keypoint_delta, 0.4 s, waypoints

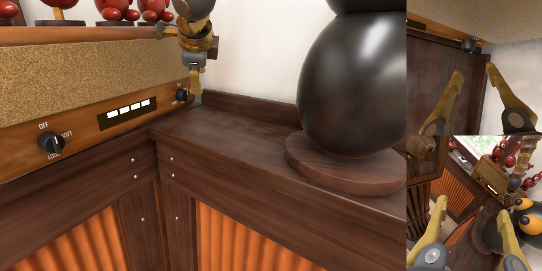R 234 -53 116, -87 39 30, 19 -29 94, 100. L -15 110 555, 0 75 66, 12 -66 74, 48. Camera 215, 0 43 90, 100 1 0

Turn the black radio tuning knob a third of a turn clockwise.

R500500500501500501501500500 L520583501419407524436439564
